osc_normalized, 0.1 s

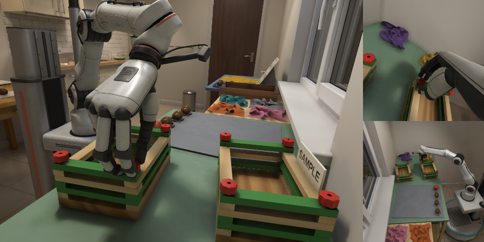R 528 -548 128, 1 -1 -100, -23 -97 0, 26, tips 19 42 176, 34 89 177, 7 90 178, -15 60 80, -32 59 73. Base. Camera 689 -908 347, -18 93 -32, 98 20 4

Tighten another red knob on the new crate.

[0.000, 0.000, 0.000, 0.000, 0.000, 0.000, 0.45, 0.003, 0.008, 0.003, 0.000, 0.000, 0.000, 0.000, 0.000, 0.000, 0.001, -0.005, 0.016, 0.000, 0.000, 0.000, 0.000, 0.000, 0.000]
